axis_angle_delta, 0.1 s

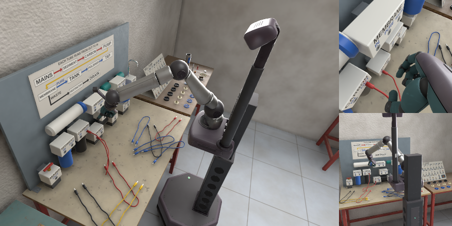R 646 282 313, 39 34 -86, 15 -94 -30, 16, tips 17 25 106, 17 68 108, 6 44 74, -10 41 66, -21 39 60. Base. Camera 40 1081 1161, 20 -76 -62, -92 -36 14

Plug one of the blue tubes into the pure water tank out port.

position: -3.2 -4.1 2.2; rotation: -0.16 -0.09 0.98 20.3; gripper: 1.6; thumb: 0.0 0.1 0.0; index: 0.0 0.0 0.0; middle: 0.0 0.0 0.0; ring: 0.0 0.0 0.0; little: 0.0 0.0 0.0
base: 0.0 0.0 0.0
